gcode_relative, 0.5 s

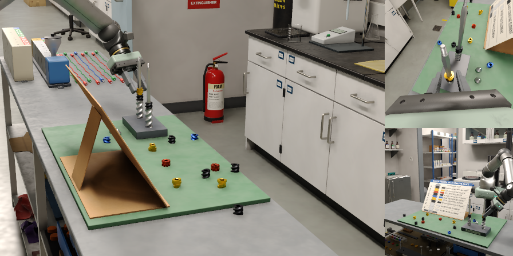R 651 197 138, 26 -63 -73, -93 -37 0, 35. Base. Camera 97 -1693 661, 35 88 -32, 93 -36 1

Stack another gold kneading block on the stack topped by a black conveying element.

G91 G1 X-11.6 Y25.5 Z53.7 A0.0 B0.0 C2.0 S35.5
